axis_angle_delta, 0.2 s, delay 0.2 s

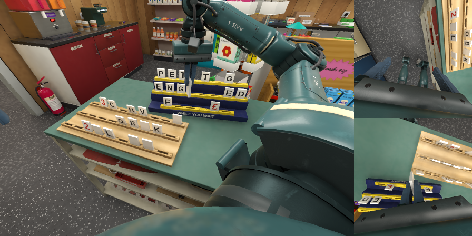R 381 -383 253, 1 2 -100, 55 83 2, 6. L 448 107 306, 0 0 -100, 0 -100 0, 110. Base. Head -43 41. Camera 91 -57 472, 55 -51 -66, -68 -73 0

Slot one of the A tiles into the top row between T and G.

right position: 2.3 -11.4 0.4; rotation: 0.01 -0.02 -1.00 45.4; gripper: 0.0
left position: 0.0 0.0 0.0
base: 0.0 0.0 0.0
